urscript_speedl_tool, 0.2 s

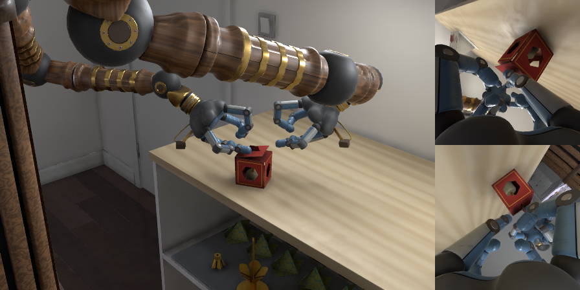R 165 618 1354, -78 62 1, -62 -78 0, 14, tips 0 0 179, 34 0 132, 0 34 132, -34 0 132. L 67 621 1320, 77 57 -30, -53 82 20, 15, tips 0 0 179, 34 0 132, 0 -34 132, -34 0 132. Base. Camera 725, -1 42 91, 100 2 0

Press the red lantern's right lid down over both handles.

speedl(in_tool([-0.026, -0.004, -0.008, -0.03, 0.22, -0.19]), a=5) # right
rq_move(236) # right
set_thumb([0.000, 0.000, 0.000]) # right
set_index([0.000, 0.000, 0.000]) # right
set_middle([0.000, 0.000, 0.000]) # right
set_ring([0.000, 0.000, 0.000]) # right
speedl(in_tool([-0.002, -0.002, 0.004, 0.00, 0.00, 0.00]), a=5) # left
rq_move(234) # left
set_thumb([0.000, 0.000, 0.000]) # left
set_index([0.000, 0.000, 0.000]) # left
set_middle([0.000, 0.000, 0.000]) # left
set_ring([0.000, 0.000, 0.000]) # left
set_base([0.000, 0.000, 0.00])
